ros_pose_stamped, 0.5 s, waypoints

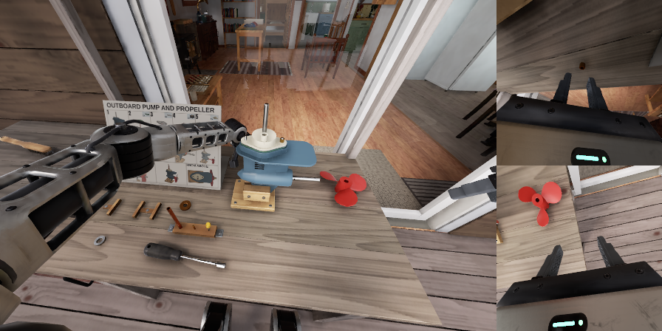R 357 -439 232, 34 0 -94, 0 -100 0, 66. L 642 29 44, 42 -29 -86, 57 82 0, 30. Base. Head 5 45. Camera 121 7 510, 71 6 -71, 9 -100 0
right_pose: {position: {x: 0.3573, y: -0.4390, z: 0.2320}, orientation: {x: -0.985, y: 0.000, z: -0.173, w: 0.000}}
right_gripper: {position: 0.0660}
left_pose: {position: {x: 0.6423, y: 0.0291, z: 0.0438}, orientation: {x: 0.288, y: 0.921, z: -0.079, w: 0.250}}
left_gripper: {position: 0.0304}
base: {forward: 0.0000, left: 0.0000, turn_left: 0.000}
head: {pan: 0.089, tilt: 0.783}

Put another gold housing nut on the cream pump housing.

right_pose: {position: {x: 0.3571, y: -0.4388, z: 0.2320}, orientation: {x: -0.985, y: 0.000, z: -0.172, w: 0.000}}
left_pose: {position: {x: 0.6430, y: 0.0297, z: 0.0277}, orientation: {x: 0.406, y: 0.876, z: -0.111, w: 0.236}}
base: {forward: 0.0001, left: 0.0000, turn_left: 0.000}
